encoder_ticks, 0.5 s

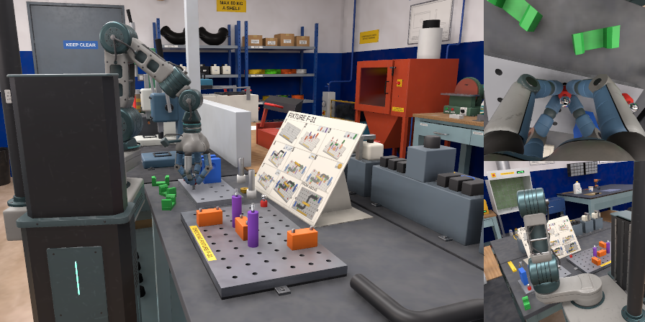R joints 12 86 -5 143 0 42 -81, 191 -261 55, 0 0 -100, 96 -29 0, 14, tips 0 -16 156, 17 0 157, 0 17 157, -16 0 157. Torso joints 580. Base. Camera -1099 -313 401, 97 -8 -22, -9 -100 -1
2182,3026,1990,3679,2051,2526,1125,14,0,-16,156,17,0,157,0,17,157,-16,0,157,580,0,0,2048

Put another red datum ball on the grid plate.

2325,3041,2031,3544,2053,2620,966,0,0,-4,149,-4,0,145,0,-4,145,5,0,145,580,0,0,2048
